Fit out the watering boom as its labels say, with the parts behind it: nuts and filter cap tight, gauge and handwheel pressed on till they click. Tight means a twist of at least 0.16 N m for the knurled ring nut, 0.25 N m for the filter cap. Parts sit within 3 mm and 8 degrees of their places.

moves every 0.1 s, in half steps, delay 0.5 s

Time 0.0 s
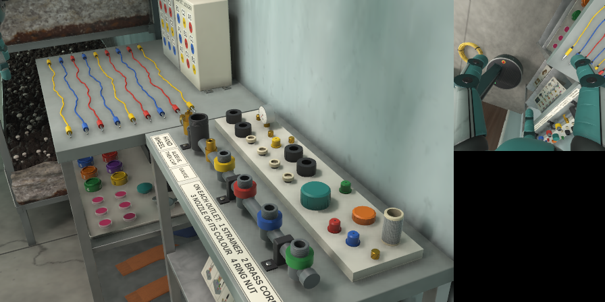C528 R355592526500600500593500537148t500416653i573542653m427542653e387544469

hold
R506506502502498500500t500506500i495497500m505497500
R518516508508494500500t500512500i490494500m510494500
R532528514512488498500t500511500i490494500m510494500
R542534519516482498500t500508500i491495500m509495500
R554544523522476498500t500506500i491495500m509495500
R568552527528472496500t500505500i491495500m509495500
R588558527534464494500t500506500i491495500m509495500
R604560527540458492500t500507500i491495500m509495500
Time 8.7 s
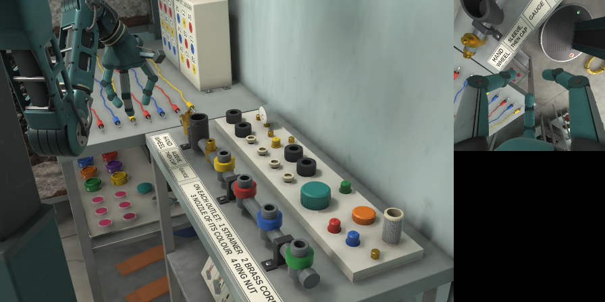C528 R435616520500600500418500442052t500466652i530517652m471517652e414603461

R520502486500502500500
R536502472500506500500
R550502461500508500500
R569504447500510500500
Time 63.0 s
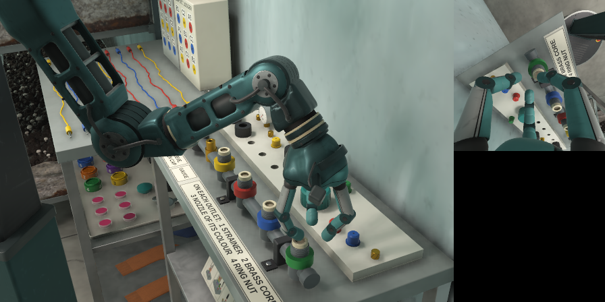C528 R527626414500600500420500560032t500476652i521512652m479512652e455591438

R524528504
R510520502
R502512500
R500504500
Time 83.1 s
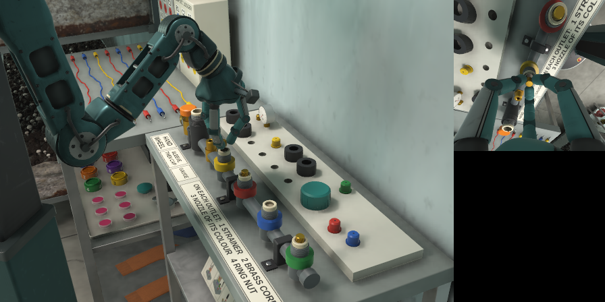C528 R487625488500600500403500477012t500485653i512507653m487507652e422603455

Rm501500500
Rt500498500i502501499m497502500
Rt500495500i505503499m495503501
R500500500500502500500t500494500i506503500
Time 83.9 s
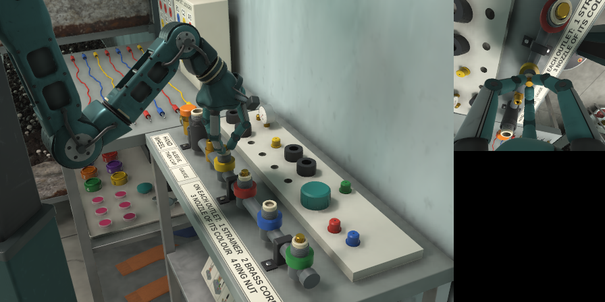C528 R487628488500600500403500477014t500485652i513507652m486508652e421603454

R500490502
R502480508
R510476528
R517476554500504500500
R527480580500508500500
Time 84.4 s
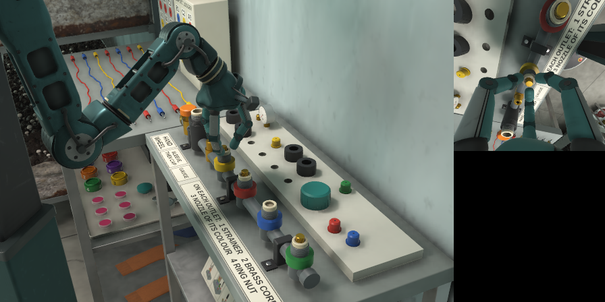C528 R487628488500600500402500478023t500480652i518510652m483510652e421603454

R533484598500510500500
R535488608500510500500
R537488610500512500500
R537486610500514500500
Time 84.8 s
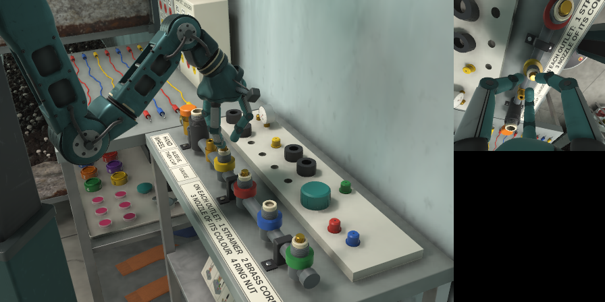C528 R489623494500600500402500479023t500480652i518510652m483510652e426602458

R537486612502514500500
R535486612502514498500
R535488610502516498500
R535492604500514498500
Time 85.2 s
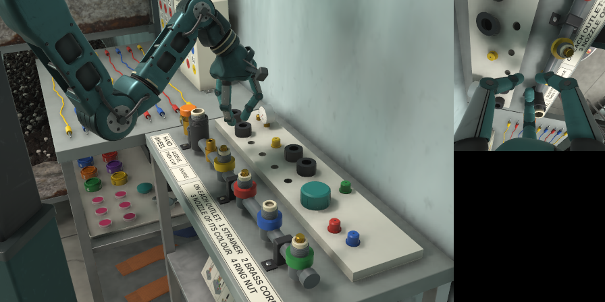C528 R496621515500600499401500487023t500480652i518510652m483510652e437596473

R531502594500512500500
R523528574502510498500
R517554552504508496500
R510572530504506494500
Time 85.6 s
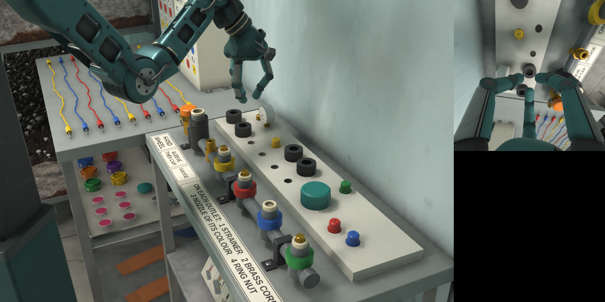C528 R502618536500600500400500496023t500480652i518510652m483510652e444587486

R506572516504506492500
R502560506
R500544502
R500526500
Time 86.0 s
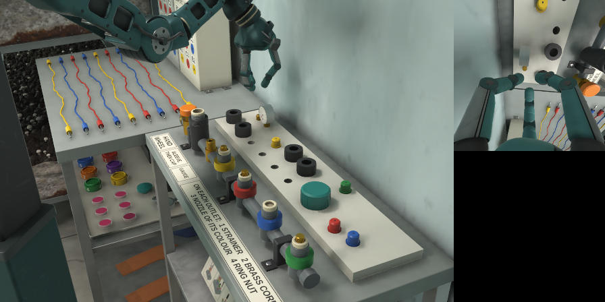C528 R508623555501600500400501505023t500480652i518510652m483510652e451571502

R500514498
hold
R500502498
hold
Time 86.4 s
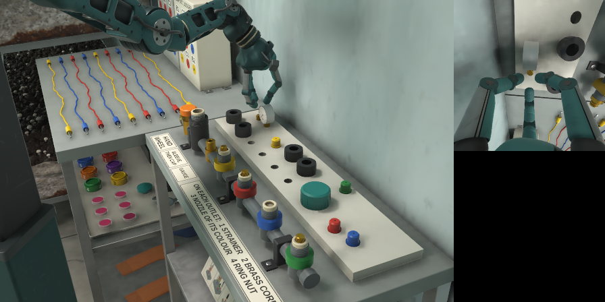C528 R509635557504600502400504508023t500480652i518510652m483510652e451569504

hold
R500510500
R498522498
R498526498
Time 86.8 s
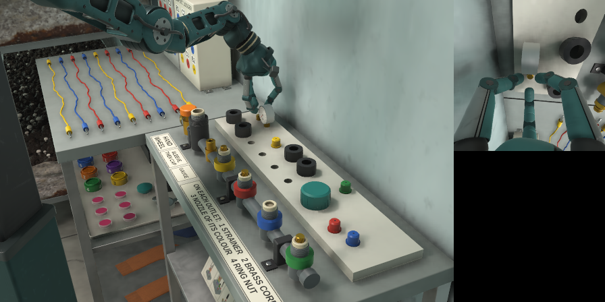C528 R509637557504600502400504508023t500480652i518510652m483510652e451569504

R500524500
R500518502
R500514500
hold
hold
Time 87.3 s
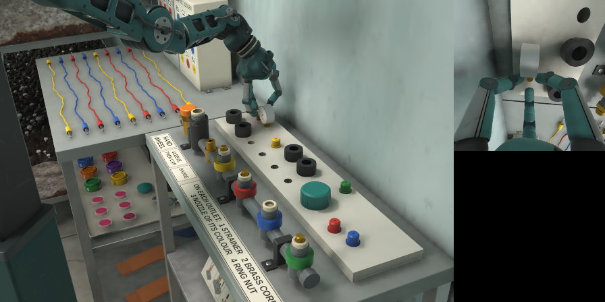C528 R509640557504600502400504508023t500480652i518510652m483510652e452568505

hold
hold
Rt500502500i498499500m502499500
Rt500504500i496498500m504498500
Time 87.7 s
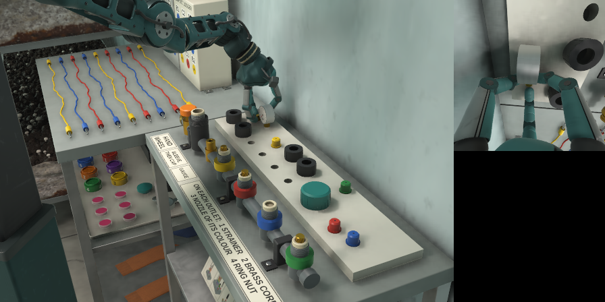C528 R509643557504600502400504508023t500480652i518510652m483510652e452567506

Rt500504500i496498500m504498500
Rt500501500i498499499m502499499
Rt500505498i493496497m507496497
Rt500501500i499499500m501499500
Rt500504499i495497498m505497498
Rt500507497i491495495m509495495
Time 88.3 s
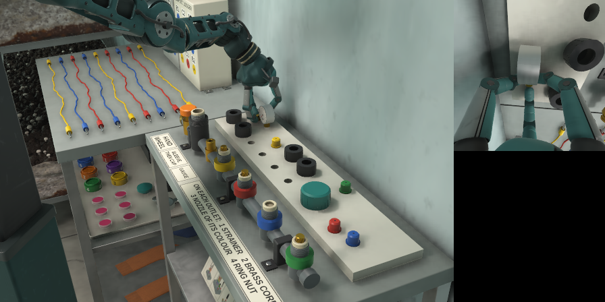C528 R509643557504600502400504508020t500482652i516509652m485509652e453566506

Rt500509495i488493493m512493493
R500490500
R500476500
R500456500
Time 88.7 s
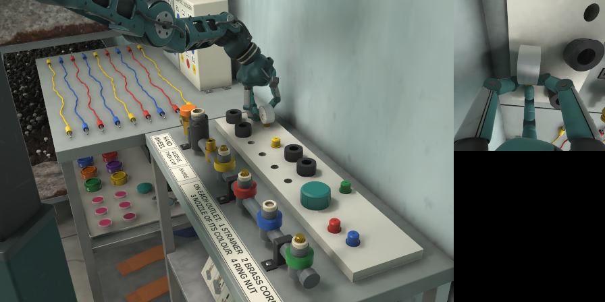C528 R509643557504600502400504508012t500485652i512507652m488507652e453566506

R498436494498502502500
R500416482498504506500
R500406466498504508500
R501412440498504506500
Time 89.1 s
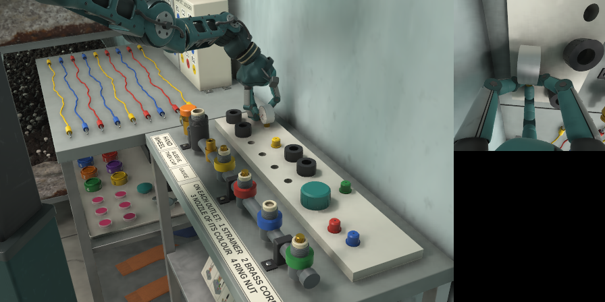C528 R509642557504600502400504508009t500486651i511506651m490506651e452568505

R499424418498506504500
R497442400498506502500
R497458390498506500500
R497476384498508500500
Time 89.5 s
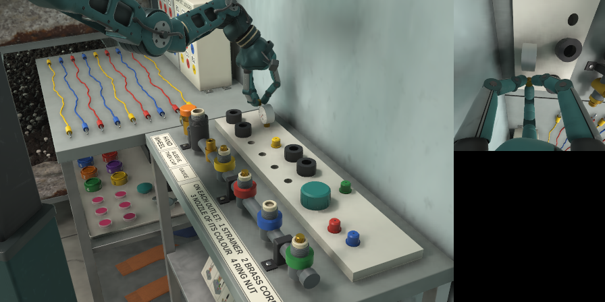C528 R509630556503600501400503509009t500486651i511506651m490506651e451571503

R499486382498508502500
R499496380498508502500
R499502380498508500500
R497508382498508500500
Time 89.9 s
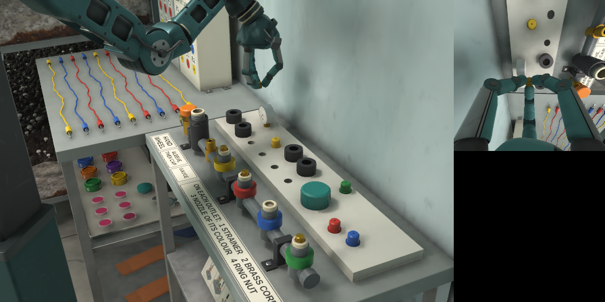C528 R509613537500600501401500513009t500486651i511506651m490506651e450581491

R497510382500508500500
R497512382500508502500
R497514384498508502500
R497516386498508500500
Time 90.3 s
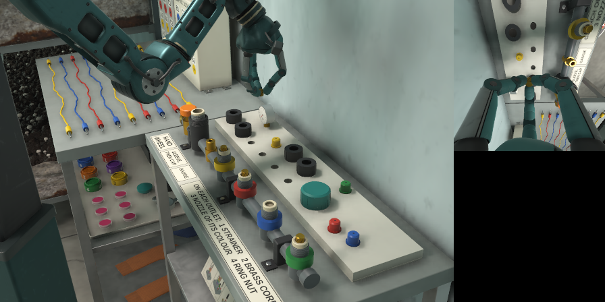C528 R508610513500600500402500518009t500486651i511506651m490506651e448589478

R497516384498508500500
R497518384498508500500
R497518384500506500500
R497522388500506500500
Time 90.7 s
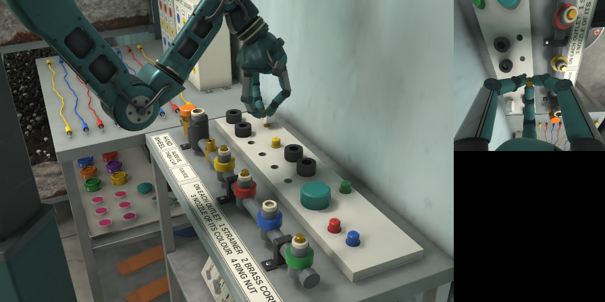C528 R508612492500600501403500523009t500486651i511506651m490506651e445594468

R499522392
R499522408498504500500
R499522426
R499522448
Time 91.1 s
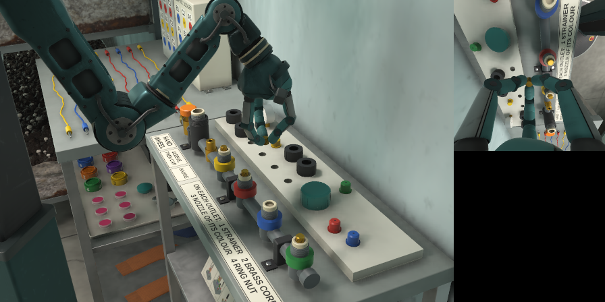C528 R508616465500600500404500529009t500486651i511506651m490506651e440599455

R498520464
R500514482
R500510492
R500504498498502498500
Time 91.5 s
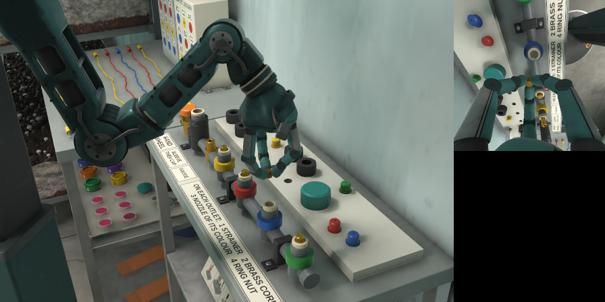C528 R508621444500600501405500532009t500486651i511506651m490506651e436600448

hold
R500500502500500500500
hold
hold
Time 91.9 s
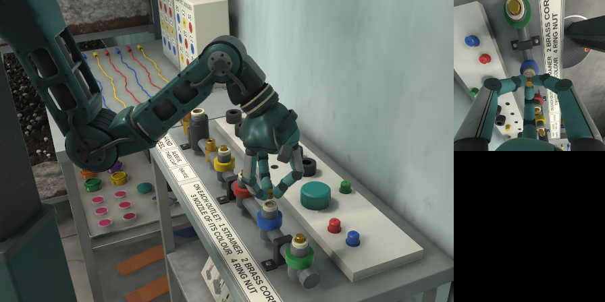C528 R508624437500600500405500532009t500486651i511506651m490506651e434601447

R498504500
R498510500
R498516502
R498518502
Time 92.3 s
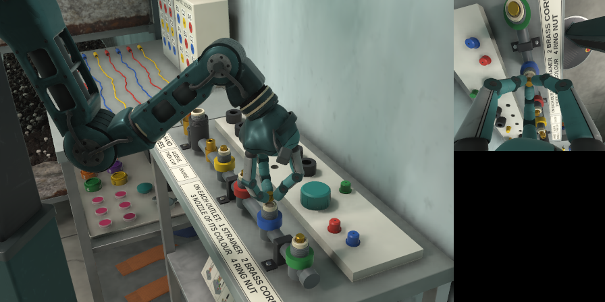C528 R508625437500600500405500533009t500486651i511506651m490506651e434601447

hold
R500504500
hold
hold
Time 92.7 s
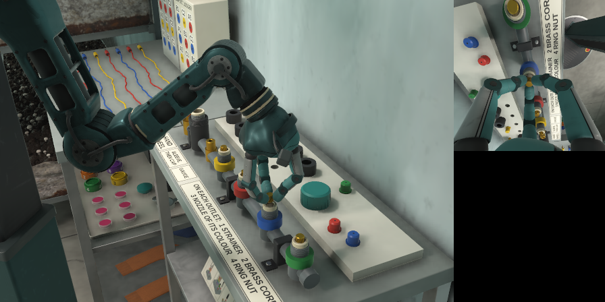C528 R507626437500600500405500533009t500486651i511506651m490506651e433601447

Rt500504498i495497497m505497497
R500504500500502500500t500499500i499500500m501500500
Ri501500500m499500500
Rt500499500i502501500m499501500
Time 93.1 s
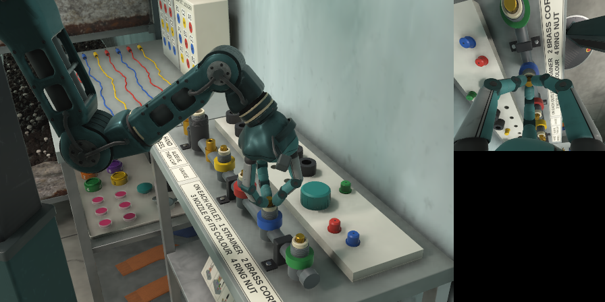C528 R507628437500600500406500533009t500486651i511506650m490506651e432601447

Rt500499500m498501500
R500500500t500498500i504502501
R500492500t500493500i508505502m494504500
R504482502500498500500i510506503
R514474508500496500500t500496501i507504502m495503501
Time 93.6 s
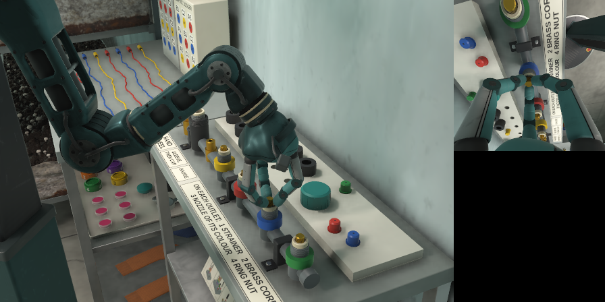C528 R507628437500600500406500534011t500484652i511506650m488507652e432601447

R526470520500494500500i503502501
R546482537500490500500m498501501
R563496549500486500500
R577510559500482500500
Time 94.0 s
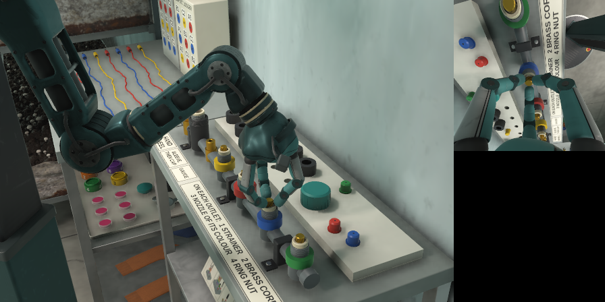C528 R507627437500600500406500534022t500479652i516509651m484509651e433601447

R581520563502480500500
R581528563502480500500
R579530561500480498500
R575532559500480498500
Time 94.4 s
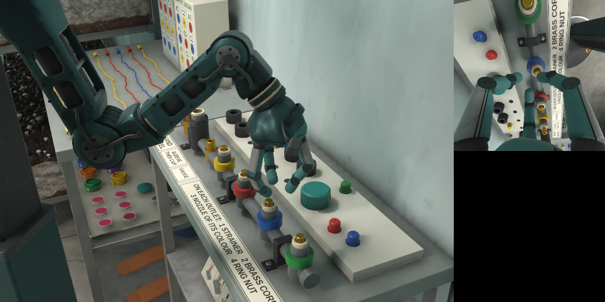C528 R514623443500600500404500528029t500477653i520512652m480511652e442598448

R569532555500484498500
R559528545502488498500
R546524535502492498500
R532522524
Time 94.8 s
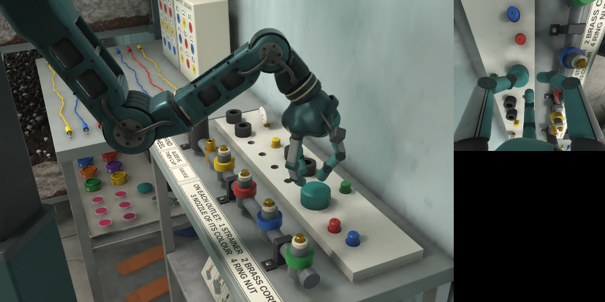C528 R531627456499600500401499515030t500477653i520512652m480512653e454592453

R520518516500498498500
R512512508
R506506504
R502504500
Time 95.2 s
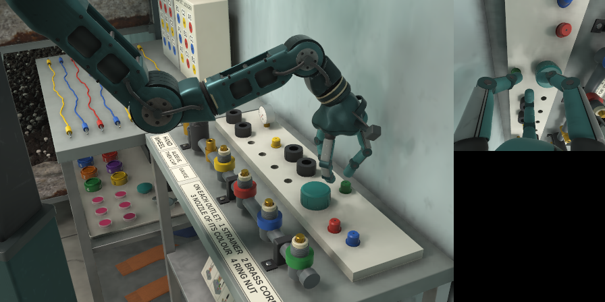C528 R544633466499600500400499504030t500477653i520512652m480512653e463586457

R500502500
hold
hold
R498510500
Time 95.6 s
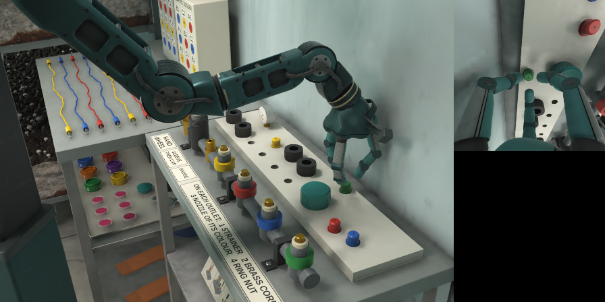C528 R548636469500600500400500502030t500477653i520512652m480512653e466584458

R498522500
R498528500
R502524500
R500520500
R500512500
